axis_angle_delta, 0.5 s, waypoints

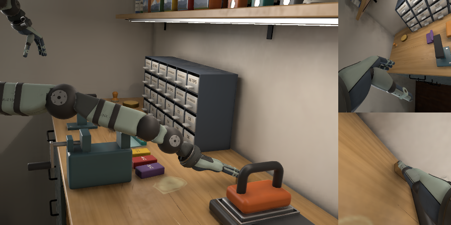R 394 -850 -3, 13 -22 -97, 49 -83 25, 26, tips 47 87 62, 22 121 81, 4 131 83, -15 123 81. L 561 -35 295, 0 0 -100, -100 0 0, 81, tips 13 10 103, 18 -89 104, 3 -89 105, -11 -90 102. Camera -432 -1036 431, 89 37 -26, 39 -92 5

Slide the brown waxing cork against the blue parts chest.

right position: 2.1 2.7 0.4; rotation: 0.73 0.45 0.52 4.2; gripper: 2.5; thumb: 0.0 0.0 0.0; index: 0.1 0.0 0.0; middle: 0.0 -0.2 0.1; ring: 0.1 -0.1 0.1
left position: 0.0 0.0 0.0
